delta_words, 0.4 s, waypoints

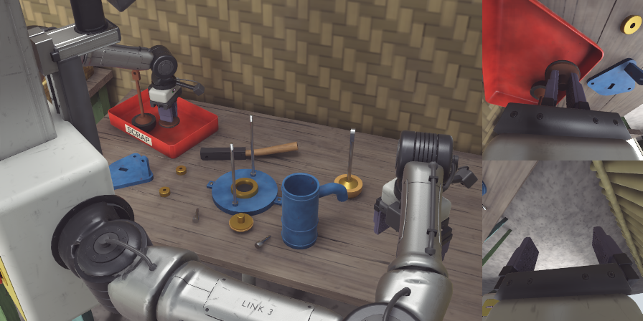R 243 726 701, 0 100 0, 61 0 -80, 94. L -250 978 1475, 0 100 0, -38 0 -92, 17. Base. Camera 1083, -3 62 79, 100 4 0

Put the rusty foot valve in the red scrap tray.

R right 0 L right 1 down 11 tipaway 0 close 9 B500500500
